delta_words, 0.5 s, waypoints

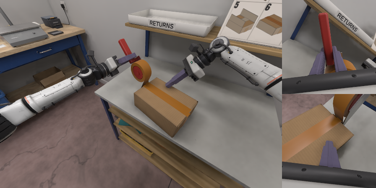R 146 374 433, -63 78 4, 6 0 100, 0. L -47 278 555, 71 -1 71, 51 -69 -52, 22. Base. Head 3 46. Camera 1295, 0 72 70, 100 0 0

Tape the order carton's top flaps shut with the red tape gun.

R down 11 away 1 tipright 1 L right 31 up 25 near 29 tipaway 9 cw 1 tipleft 9 close 22 B500500500
